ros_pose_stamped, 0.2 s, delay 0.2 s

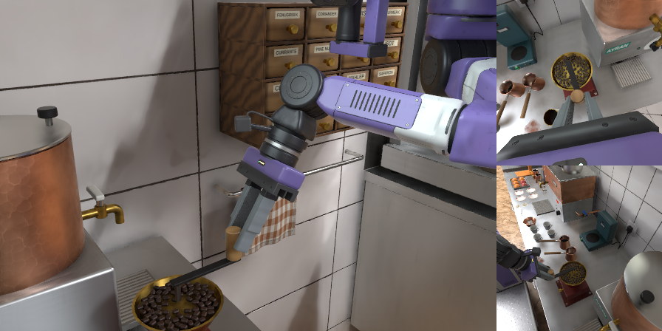R 352 505 261, 5 49 -87, 100 -9 1, 26. Camera -169 859 630, 76 -55 -36, -58 -81 1
pose: {position: {x: 0.3524, y: 0.5045, z: 0.2606}, orientation: {x: -0.713, y: -0.652, z: -0.191, w: 0.172}}
gripper: {position: 0.0257}

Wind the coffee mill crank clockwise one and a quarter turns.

pose: {position: {x: 0.3485, y: 0.5061, z: 0.2595}, orientation: {x: -0.708, y: -0.659, z: -0.185, w: 0.172}}
gripper: {position: 0.0437}
